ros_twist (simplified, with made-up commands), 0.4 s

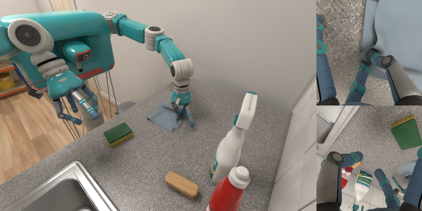R 520 -170 184, 41 8 -91, -1 100 8, 31, tips 0 -22 123, 96 0 108, 0 22 123, -96 0 109. L 618 178 23, 5 5 -100, -43 -90 -7, 0, tips 0 7 126, 85 0 117, 0 -6 128, -85 0 117. Camera 882 -263 454, -54 59 -60, 74 67 -2

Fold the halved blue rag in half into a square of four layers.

right_twist: {linear: {x: 0.000, y: 0.000, z: 0.000}, angular: {x: 0.00, y: 0.00, z: 0.00}}
right_gripper: {position: 0.030}
right_thumb: {thumb_x: 0.000, thumb_y: 0.000, thumb_z: 0.000}
right_index: {index_x: 0.000, index_y: 0.000, index_z: 0.000}
right_middle: {middle_x: 0.000, middle_y: 0.000, middle_z: 0.000}
right_ring: {ring_x: 0.000, ring_y: 0.000, ring_z: 0.000}
left_twist: {linear: {x: 0.001, y: 0.016, z: 0.012}, angular: {x: -0.24, y: 0.01, z: 0.09}}
left_gripper: {position: 0.000}
left_thumb: {thumb_x: 0.000, thumb_y: 0.000, thumb_z: 0.000}
left_index: {index_x: -0.013, index_y: 0.000, index_z: 0.006}
left_middle: {middle_x: 0.000, middle_y: 0.000, middle_z: 0.000}
left_ring: {ring_x: 0.017, ring_y: 0.000, ring_z: 0.007}
